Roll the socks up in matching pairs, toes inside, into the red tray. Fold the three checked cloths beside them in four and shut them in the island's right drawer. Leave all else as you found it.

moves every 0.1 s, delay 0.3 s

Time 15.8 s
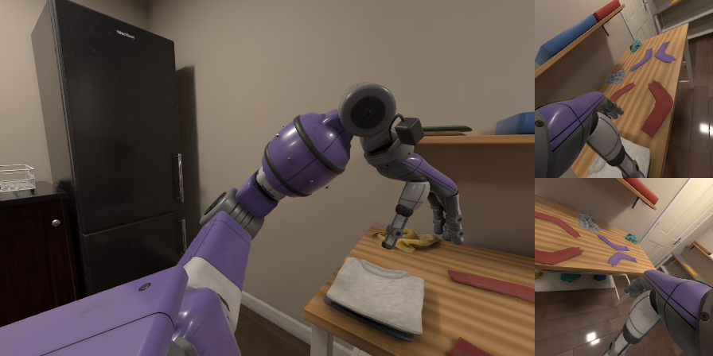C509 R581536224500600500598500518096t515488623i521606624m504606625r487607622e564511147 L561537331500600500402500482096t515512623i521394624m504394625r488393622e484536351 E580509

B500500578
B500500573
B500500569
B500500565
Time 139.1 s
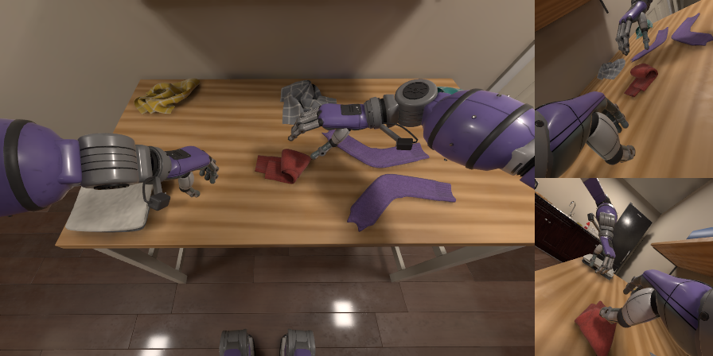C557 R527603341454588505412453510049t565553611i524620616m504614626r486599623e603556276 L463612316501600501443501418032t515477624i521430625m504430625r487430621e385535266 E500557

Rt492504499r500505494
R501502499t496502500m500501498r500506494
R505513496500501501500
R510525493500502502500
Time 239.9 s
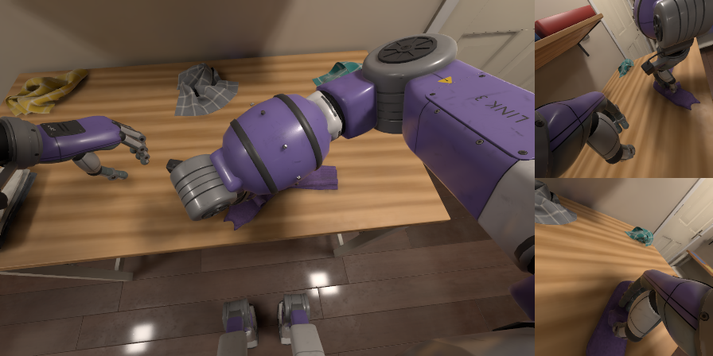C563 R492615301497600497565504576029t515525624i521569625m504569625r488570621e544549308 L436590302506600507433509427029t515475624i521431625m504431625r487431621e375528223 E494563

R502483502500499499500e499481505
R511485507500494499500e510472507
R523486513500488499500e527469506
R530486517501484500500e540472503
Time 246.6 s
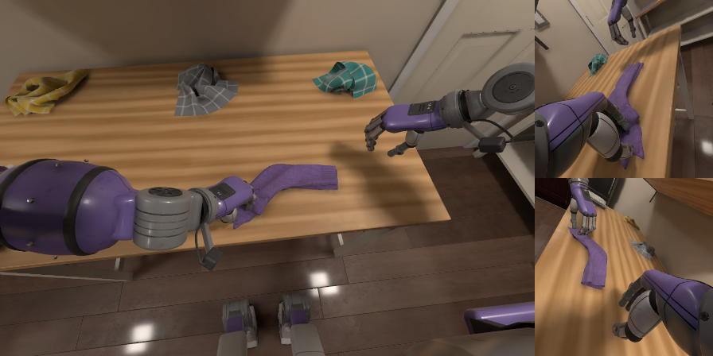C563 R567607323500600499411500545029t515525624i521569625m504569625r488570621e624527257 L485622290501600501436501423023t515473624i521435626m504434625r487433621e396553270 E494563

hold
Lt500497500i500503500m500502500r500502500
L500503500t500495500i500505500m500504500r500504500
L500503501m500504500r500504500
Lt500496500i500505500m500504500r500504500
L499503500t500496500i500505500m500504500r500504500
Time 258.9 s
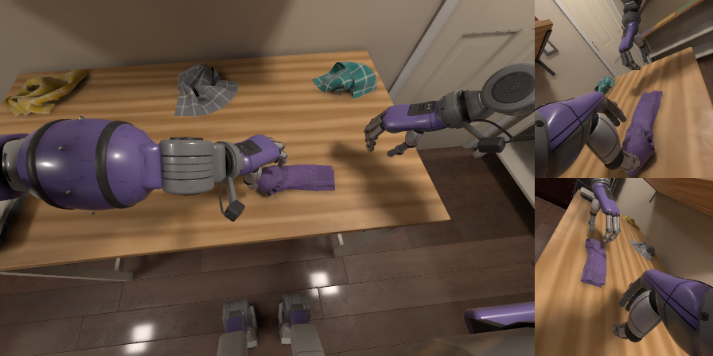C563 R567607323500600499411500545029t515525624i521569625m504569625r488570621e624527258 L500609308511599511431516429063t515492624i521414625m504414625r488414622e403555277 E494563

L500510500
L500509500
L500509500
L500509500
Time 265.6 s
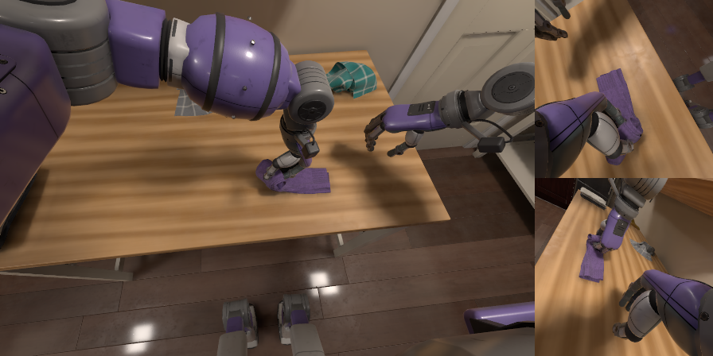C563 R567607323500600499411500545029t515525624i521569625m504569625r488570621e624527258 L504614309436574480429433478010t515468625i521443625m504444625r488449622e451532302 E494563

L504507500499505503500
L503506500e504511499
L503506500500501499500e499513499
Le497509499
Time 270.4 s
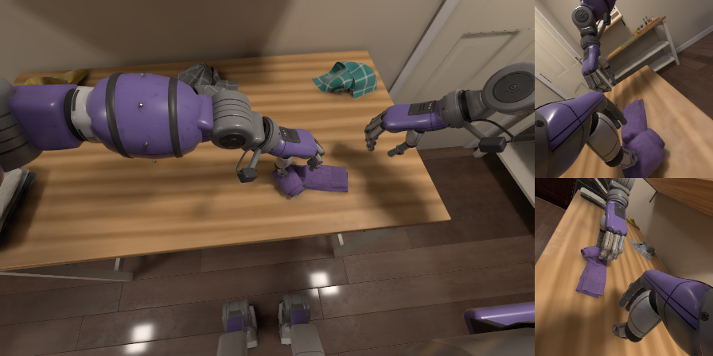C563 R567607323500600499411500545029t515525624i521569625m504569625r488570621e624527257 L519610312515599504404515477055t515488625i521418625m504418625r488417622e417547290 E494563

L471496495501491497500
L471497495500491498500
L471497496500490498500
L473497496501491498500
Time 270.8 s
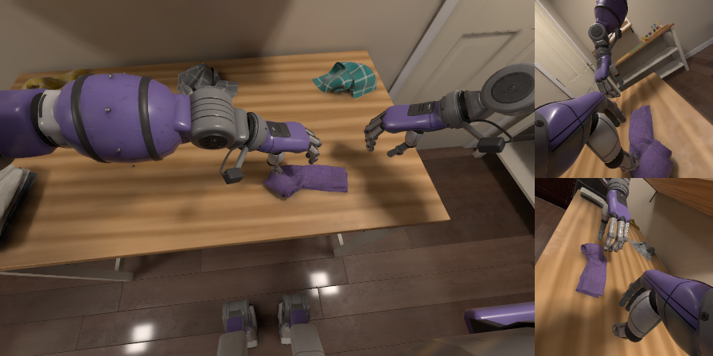C563 R567607323500600499411500545029t515525624i521569625m504569625r488570621e624527258 L512605312522597508407523471060t515491625i521416625m504416625r488415622e407549283 E494563

L482498497501494499500
hold
hold
hold
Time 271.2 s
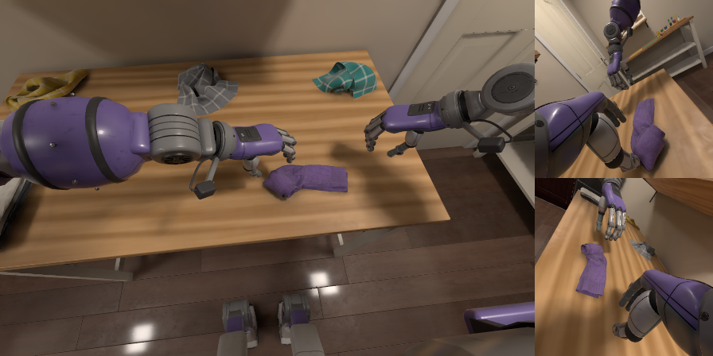C563 R567607323500600499411500545029t515525624i521569625m504569625r488570621e624527258 L501604310523597512413526459060t515491625i521416625m504416625r488415622e398551273 E494563

hold
hold
L504504498499495500500t500499500r500501500
L508507497499489501500
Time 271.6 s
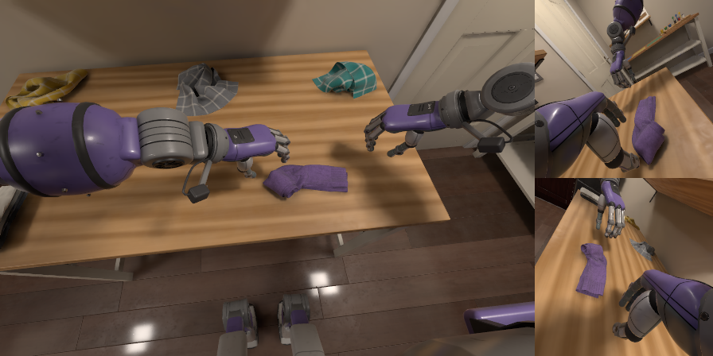C563 R567607323500600499411500545029t515525624i521569625m504569625r488570621e624527258 L500604310523597512413526458060t515491625i521416625m504416625r488415622e398551273 E494563

L510508496499486501500
L509507497499486502500
L510507496499486502500
L510507496499486502500e517522501
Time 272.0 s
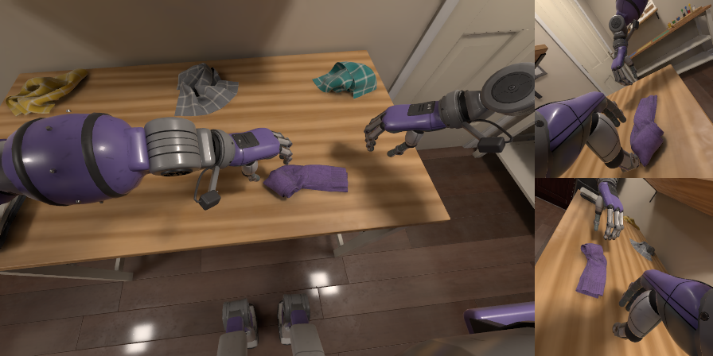C563 R567607323500600499411500545029t515525624i521569625m504569625r488570621e624527258 L503606309520597513419524447059t515490625i521416625m504416625r488416622e400558272 E494563

L510507496500486501500e518521501
L509507497500487501500
L506509498500492501500
L502511499
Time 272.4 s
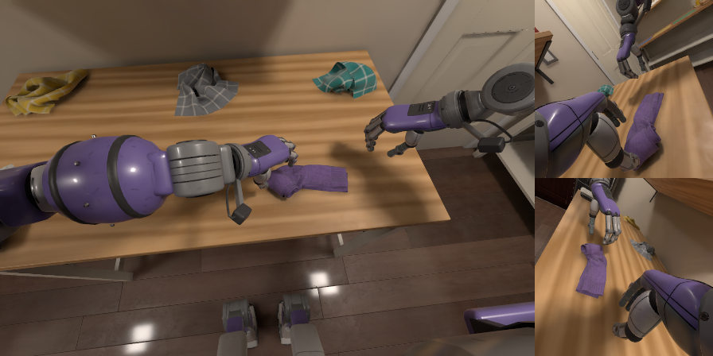C563 R567607323500600499411500545029t515525624i521569625m504569625r488570621e624527257 L507609307515598515430522432059t515490625i521416625m504416625r488416622e407567272 E494563

L500513500
L500512500
L500510500
L500509500
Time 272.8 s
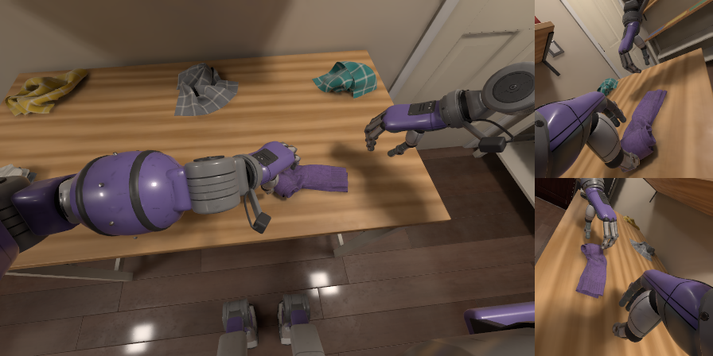C563 R567607323500600499411500545029t515525624i521569625m504569625r488570621e624527257 L508613307513598516435521427059t515490625i521416625m504416625r488416622e411572270 E494563

L500509500
L500509500
L500509500
L500508500
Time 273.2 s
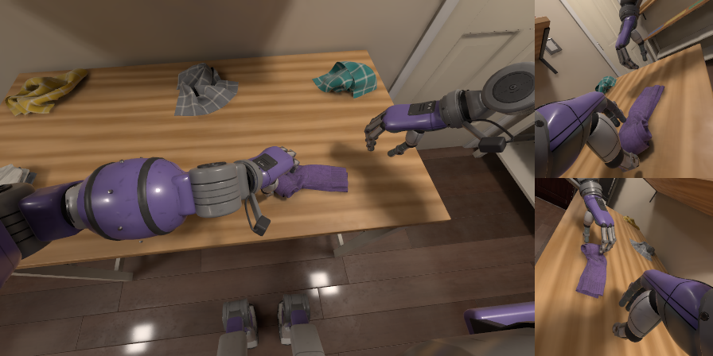C563 R567607323500600499411500545029t515525624i521569625m504569625r488570621e624527257 L508617307514598516435521427059t515490625i521416625m504416625r488416622e411574269 E494563

L500506500
hold
hold
Lt500498500i500503500m500503500r500503500
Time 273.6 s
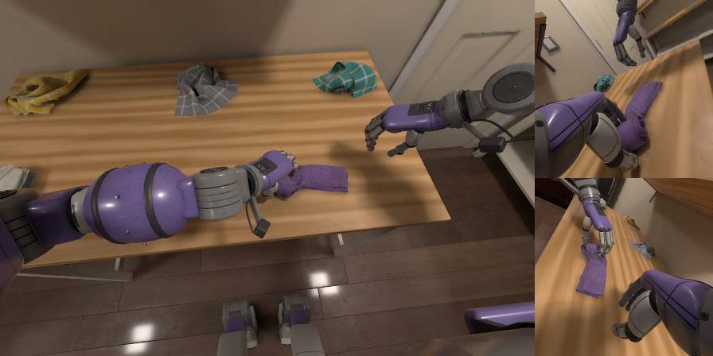C563 R567607323500600499411500545029t515525624i521569625m504569625r488570621e624527257 L508620307514598516435521427059t515490625i521416625m504416625r488416622e411575268 E494563

L500501500501500499500t500493500i500509500m500508500r500508500
L500501500502500498500t500489500i500512500m500512500r500512500
L500501500502500498500t500489500i500512500m500512500r500512500
L500500500502500498500t500489500i500512500m500512500r500513500
L500500500503500498500t500489500i501511500m500511500r500506500
L500500500503500497500t500490500i501505500m500505500r500506499
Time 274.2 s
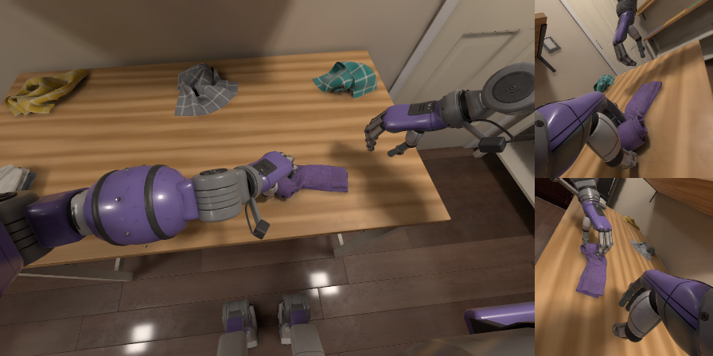C563 R567607323500600499411500545029t515525624i521569625m504569625r488570621e624527257 L508620307515597517435523427041t515482625i520426625m504426625r488426622e411576267 E494563

L500500499503500497500t500495500i500504500m500504500
L499500500503500497500t500498499m500501500r500505500
L499500500504500497500t500494498i500505499m500503499r500508500
L499501500505499496500t501490497i500507498m500504499
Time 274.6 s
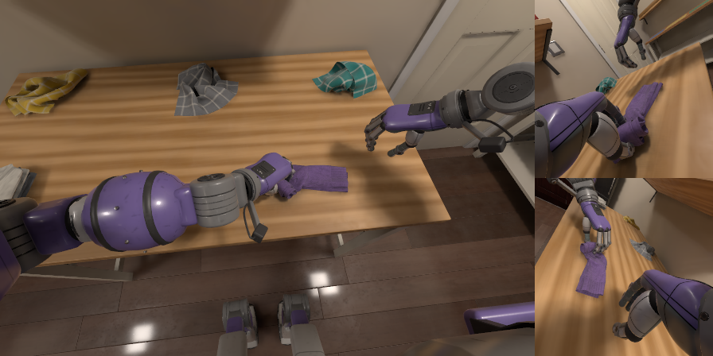C563 R567607323500600499411500545029t515525624i521569625m504569625r488570621e624527257 L508620307518596521436528428018t515470625i521437625m504437625r488436622e409577264 E494563

L500500499505500495500
L500501499506500495500t500495499
L499501499506500494500t500497499i500503499r500501500e496505486
L499501500506500494500t500499500i500502500
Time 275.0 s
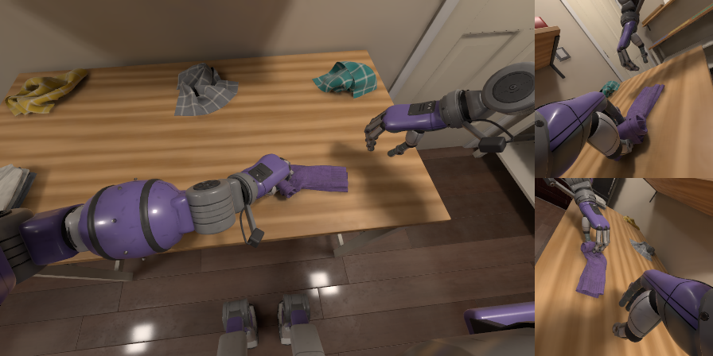C563 R567607323500600499411500545029t515525624i521569625m504569625r488570621e624527257 L508620307523594527438535430008t516464623i521441625m504441625r488444621e408579260 E494563

L500501500506500495500r500501500
L500501500504500497500t500501500i499501500
Lr500501500
hold
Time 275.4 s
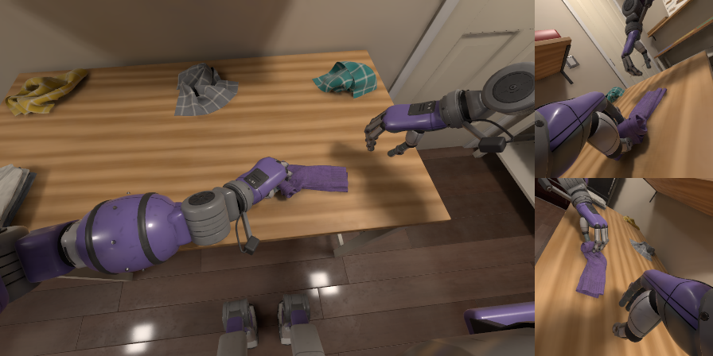C563 R567607323500600499411500545029t515525624i521569625m504569625r488570621e624527257 L508620307530589534441546433008t515465623i521441625m504441625r488445621e407581254 E494563

Li500501500
Lt500500501m500500501
L501496501498501502500
L502493501495503505500
L502491502494504506500i500502500m500501500r500501500
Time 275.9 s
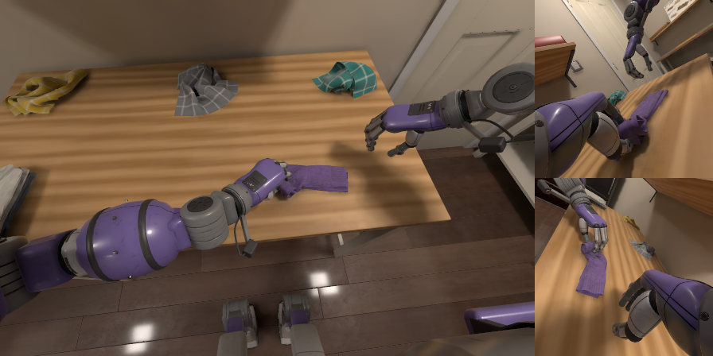C563 R567607323500600499411500545029t515525624i521569625m504569625r488570621e624527257 L508620307532588536442548435010t515466624i521441625m504442625r488446621e407582253 E494563

L502492501493504506500t500498500r500502500
L502491501493504506500m500502500
L502491502493504507500
L503493502492505509500t500497499i500502499r500501500
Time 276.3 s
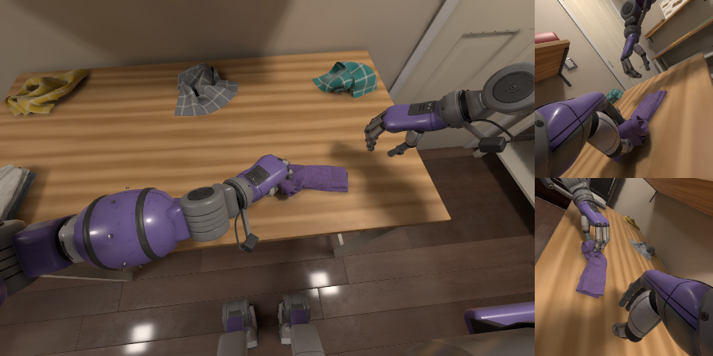C563 R567607323500600499411500545029t515525624i521569625m504569625r488570621e624527257 L509618308527592530437540434011t515467625i521442626m504442626r488447622e407576261 E494563

L504495503491505511500i500503499m500502499r500502500e511477532
L504495503490505512500e514475533
L504495503490505512500r500501500e516476530
L504496503490505512500e518478528
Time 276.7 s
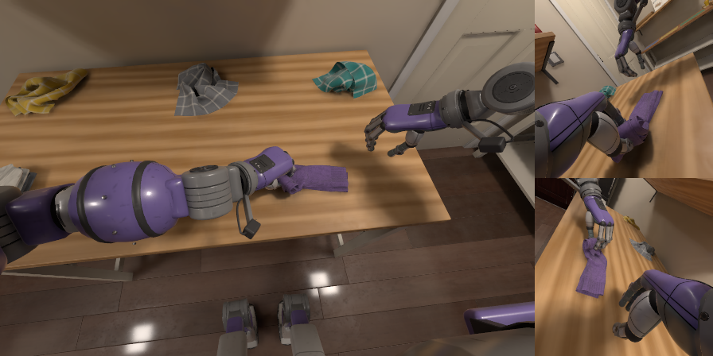C563 R567607323500600499411500545029t515525624i521569625m504569625r488570621e624527257 L509615308518597518429525435009t515467625i521443625m504443626r488448622e409569273 E494563

L505496502491505512500
L505496502491505512500
L505495503490505512500
L504496503490505512500
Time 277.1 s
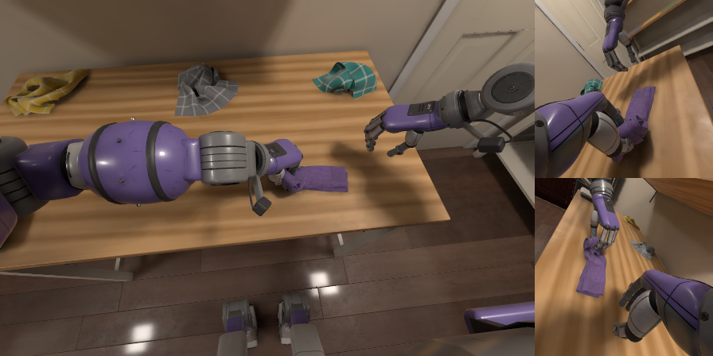C563 R567607323500600499411500545029t515525624i521569625m504569625r488570621e624527258 L511614309502600503422503438008t515467625i521443625m504444625r488450622e417560284 E494563

L505496503491505512500
L505498502492506513500
L506500502493506513500
L506501503494505512500
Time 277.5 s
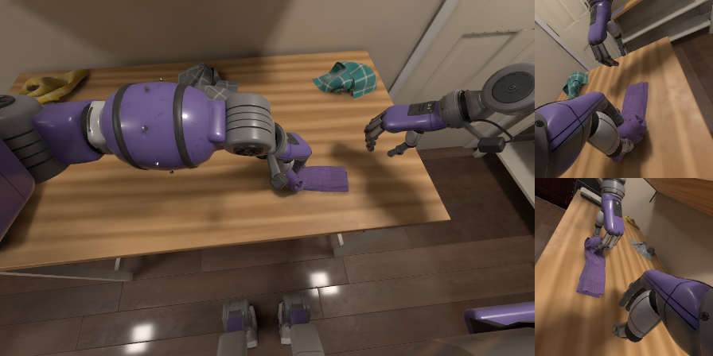C563 R567607323500600499411500545029t515525624i521569625m504569625r488570621e624527258 L512612309484598490418481445008t515467625i521443625m504444625r488450622e426553292 E494563

L506500503494505512500
L506500502494505512500
L507501502494505511500
L507501502494505511500
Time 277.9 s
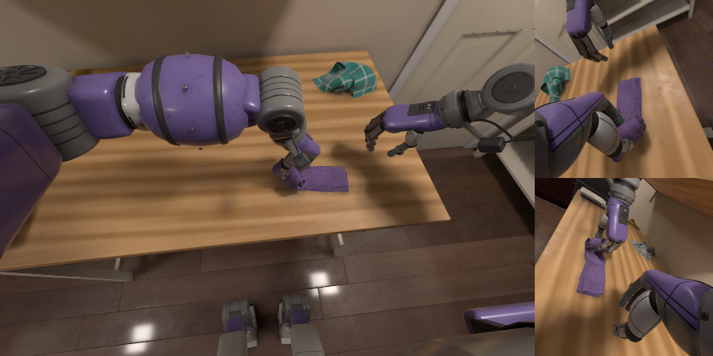C563 R567607323500600499411500545029t515525624i521569625m504569625r488570621e624527258 L513612310466592482420461455008t515467625i521443625m504444625r488450622e438549297 E494563

L506501502494505512500
L506501502495505512500
L506502502495505512500e531504498
L506503502496505510500e527509496
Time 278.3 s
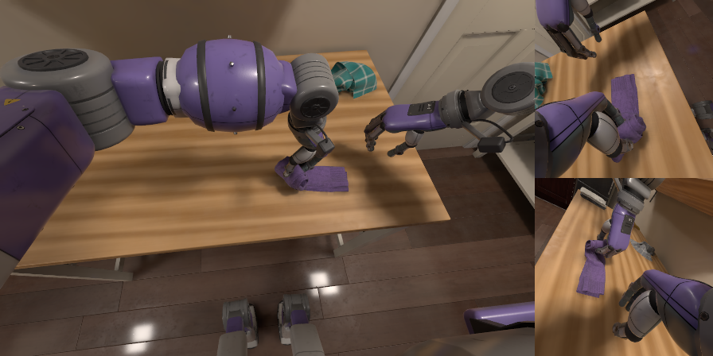C563 R567607323500600499411500545029t515525624i521569625m504569625r488570621e624527258 L515612310449583477425445465008t515467625i521443625m504444625r488450622e451547299 E494563

L506506501497504507500e524510495
L506507502498504506500e521507495
L506507502498504506500e522506494
L507507501498504506500
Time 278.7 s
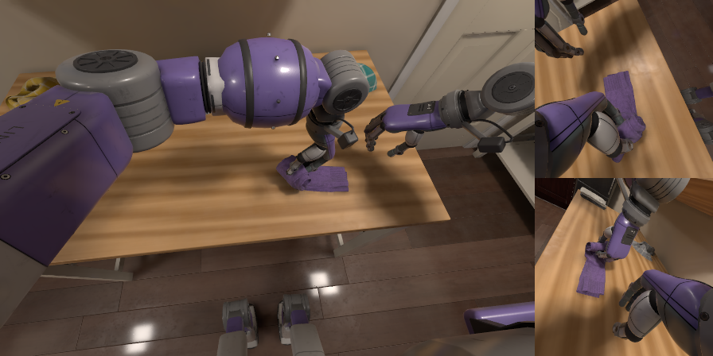C563 R567607323500600499411500545029t515525624i521569625m504569625r488570621e624527257 L517612311435572476432431474008t515467625i521443625m504444625r488450622e462549298 E494563

L507506501499504506500
hold
L501501501500501501500
hold
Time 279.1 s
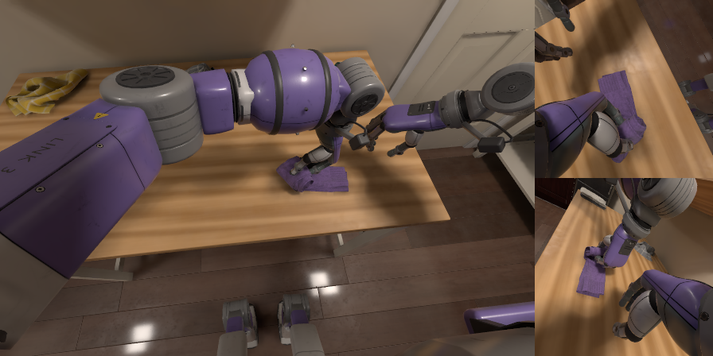C563 R567607323500600500411500545029t515525624i521569625m504569625r488570621e624527258 L520615312428566477437425480008t515467625i521443625m504444625r488450622e472551296 E494563

L500500500
L500500500500500499500i500501500
L501499501502500493500t500502500i500496501m500495501r499493501
L502498501504500487500t500510500i500487501m500486501r500486501
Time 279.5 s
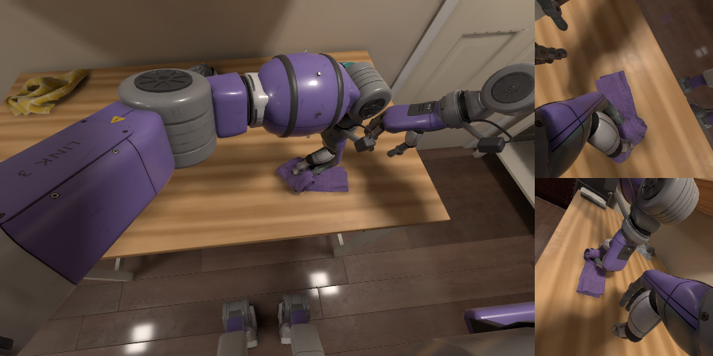C563 R567607323500600499411500545029t515525624i521569625m504569625r488570621e624527258 L520616312426564478438423482008t515467625i521443625m504444625r488450622e473551296 E494563

L502498502505500483500t500515500i500483500m500482500r500477500
L503498501505500483500t500513500i500486499m500486499
L504498501504500484500r500488499
L504498501504500485500
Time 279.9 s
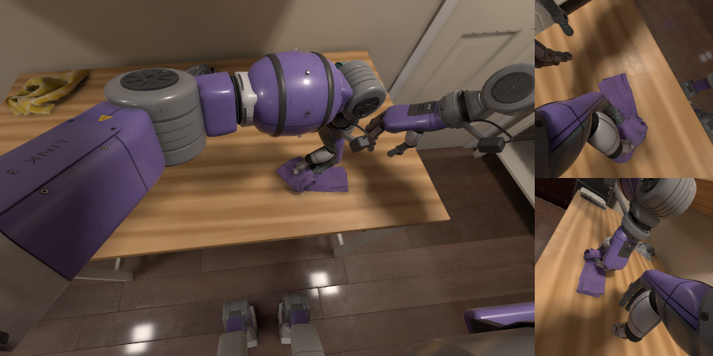C563 R567607323500600499411500545029t515525624i521569625m504569625r488570621e624527258 L521616313435574481430432479023t515473625i521435626m504434626r487439622e464552297 E494563

L504499501503499488500
L504499501503500490500
L504500501502500492500
L504499502502500493500
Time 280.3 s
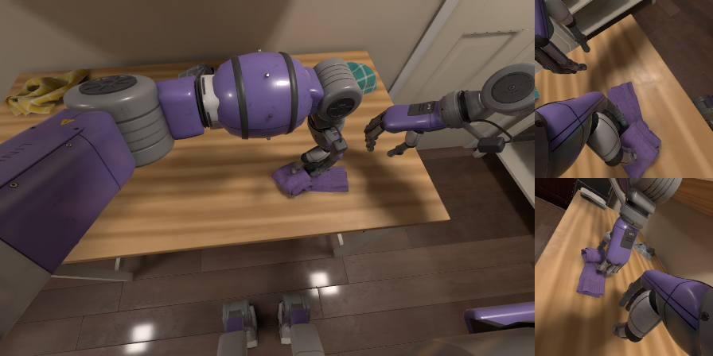C563 R567607323500600499411500545029t515525624i521569625m504569625r488570621e624527258 L523615313453587487416451475044t515483625i521424625m504424625r487423622e453555297 E494563

L505500502502500494500
L505500501502500495500
L503500501501500497500
L503500501
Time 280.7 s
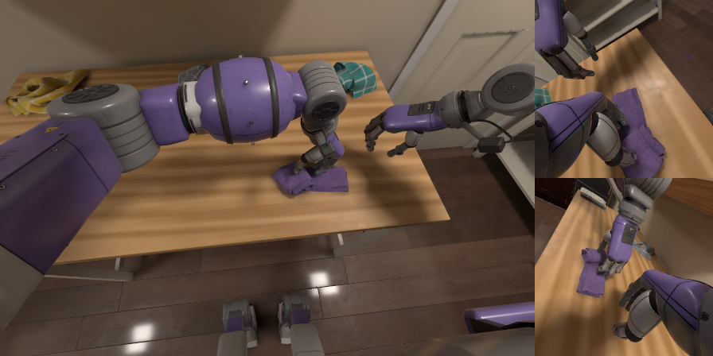C563 R567607323500600499411500545029t515525624i521569625m504569625r488570621e624527258 L526615314464593490411462473044t515483625i521424625m504424625r487423621e450557296 E494563

hold
hold
hold
L501498501501500494500t500502500i500498500m500498500r500498500
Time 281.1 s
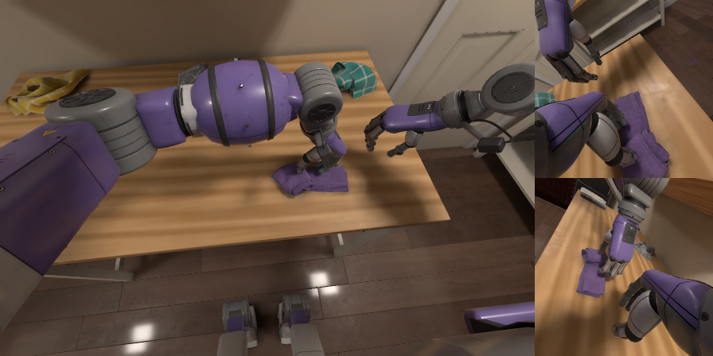C563 R567607323500600499411500545029t515525624i521569625m504569625r488570621e624527258 L527615315467594491410466473044t515483625i521424625m504424625r487423621e449558296 E494563

L503497501503500489500t500507500i500492500m500492500r500492500e483504497
L503497501504500486500t500510500i500490500m500490500r500490500
L503496502504500486500
L502493502504500487500
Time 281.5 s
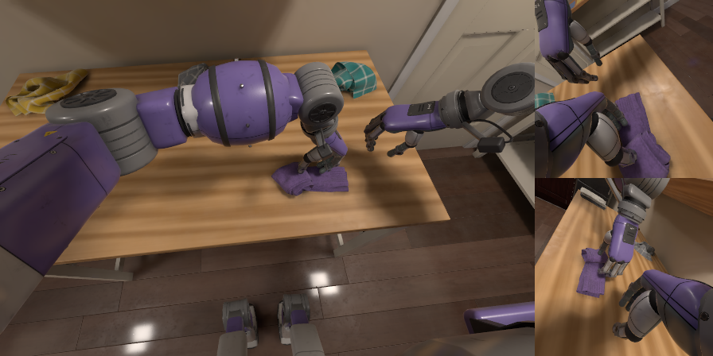C563 R567607323500600499411500545029t515525624i521569625m504569625r488570621e623527258 L528615315472596492408471473046t515484625i521423625m504423625r487422621e446559295 E494563

L501490500504500488500
L501487500504500488500
L500487500503500488500
L500488500503500488500
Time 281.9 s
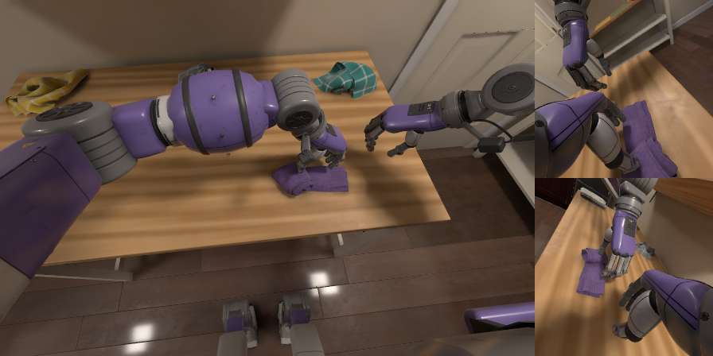C563 R567607323500600499411500545029t515525624i521569625m504569625r488570621e624527258 L530613316491600498405491472064t515493625i521414625m504414625r487413621e438562292 E494563

L498489500503500488500
L489492497503498490500
L478494495503496492500
L472497493502494494500
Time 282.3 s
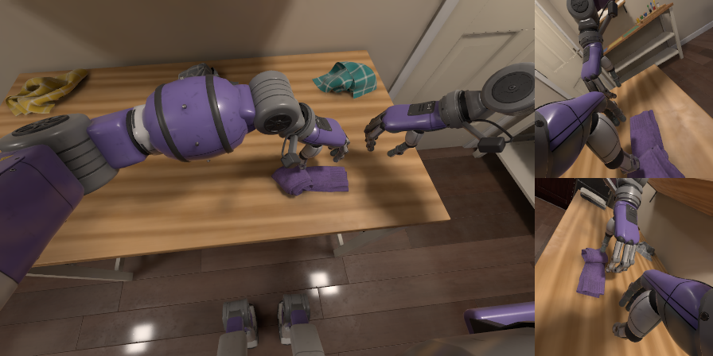C563 R567607323500600499411500545029t515525624i521569625m504569625r488570621e624527258 L531607316509600503405509472064t515493625i521414625m504414625r487413621e431564288 E494563

L471497493502494494500
L472497493502495494500
L475497493502495495500
L484499495501497497500
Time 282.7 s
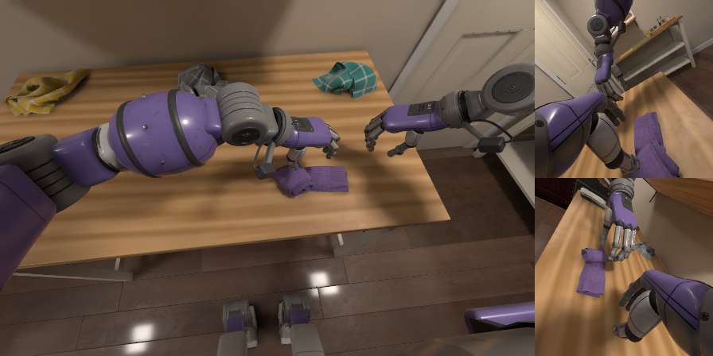C563 R567607323500600499411500545029t515525624i521569625m504569625r488570621e624527258 L522605314519598508408521466064t515493625i521414625m504414625r487413621e417567280 E494563

L494500498
hold
hold
L501506499500497500500t500503500i500497500m500497500r500497500e501502499
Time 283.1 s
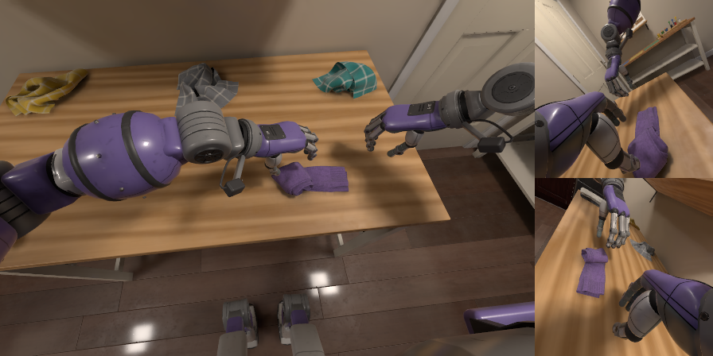C563 R567607323500600500411500545029t515525624i521569625m504569625r488570621e624527258 L514603312525596512412528462064t515493625i521414625m504414625r487413621e410568274 E494563

L501511498499495500500t500505500i500495500m500495500r500495500e503508496
L501513497499495501500t500504500r500496500
L501513497500494501500
L502513497500494501500
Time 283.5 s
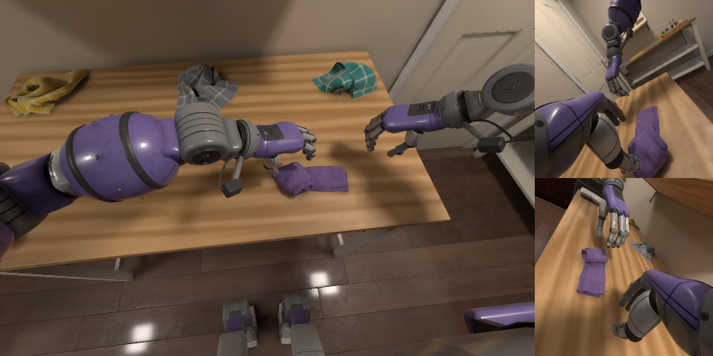C563 R567607323500600499411500545029t515525624i521569625m504569625r488570621e624527258 L514605311525596512413528460068t515495625i521412625m504412625r487411622e410569273 E494563

L501513496500495501500
L500512498500497501500
L501511499
L501510501499500501500
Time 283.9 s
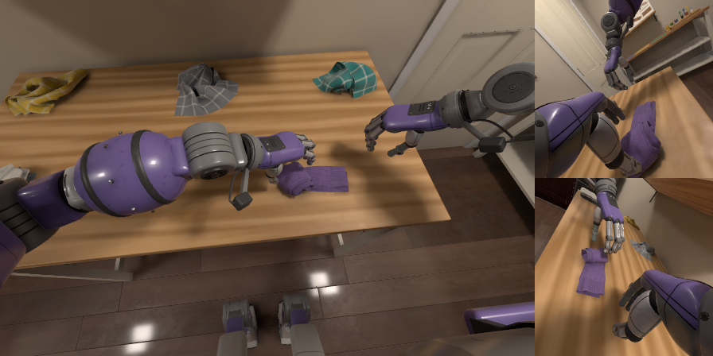C563 R567607323500600499411500545029t515525624i521569625m504569625r488570621e624527257 L514610310523597513416526452074t515498625i521409625m504409625r487408622e412575269 E494563

L500510500
L500509500499500501500
L500509500
L501509500500500501500
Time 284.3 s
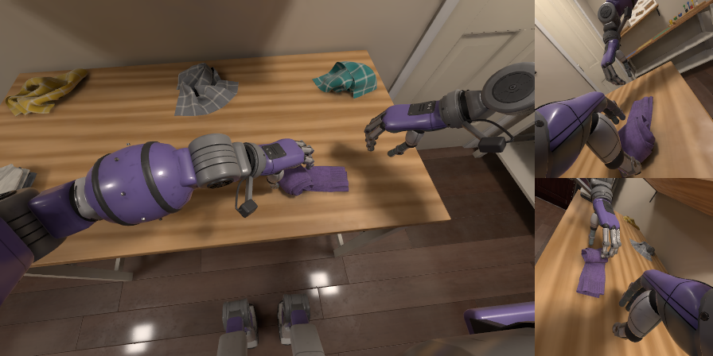C563 R567607323500600499411500545029t515525624i521569625m504569625r488570621e624527257 L514615310521597512416525451074t515498625i521409625m504409625r487408622e413576268 E494563

L500509500500500501500
L500506500500500501500
hold
hold
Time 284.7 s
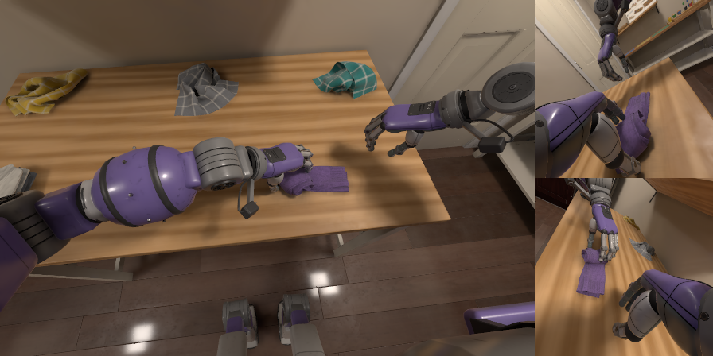C563 R567607323500600499411500545029t515525624i521569625m504569625r488570621e624527257 L515619310520597512416523451074t515498625i521409625m504409625r487408622e414578268 E494563

L500500500501500499500t500499500i500503500m500503500r500503500
L500500500502500497500t500493500i500509500m500509500r500509500
L500500500502500496500t500489500i500512500m500512500r500512500
L500500500502500496500t500490500i500512500m500512500r500512500
